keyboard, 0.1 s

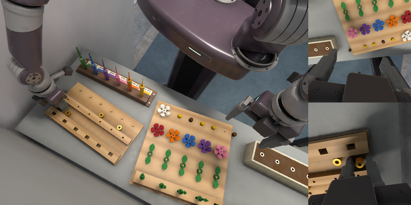R -290 636 268, 1 100 1, -84 0 54, 28. L 285 417 126, 1 100 0, -71 1 70, 94. Base. Camera 663, 9 91 41, 99 -10 0

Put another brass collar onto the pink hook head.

R> x28
